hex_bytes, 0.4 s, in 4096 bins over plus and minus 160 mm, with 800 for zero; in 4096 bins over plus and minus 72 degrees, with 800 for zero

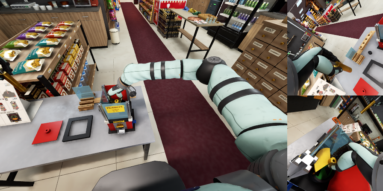R -138 450 349, 0 100 0, -100 0 -5, 14, tips 12 26 105, 17 52 106, 3 53 105. L -486 238 299, 0 100 0, -6 0 -100, 12, tips 13 -26 105, 18 -52 105, 3 -49 105. Base. Head -12 45. Camera 670, 1 75 66, 100 -2 0

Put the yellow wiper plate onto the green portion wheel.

7FD7FC882800800800FF5800800800800800800800800800800800800800800800FFF800800800800800800800800800800800800800800
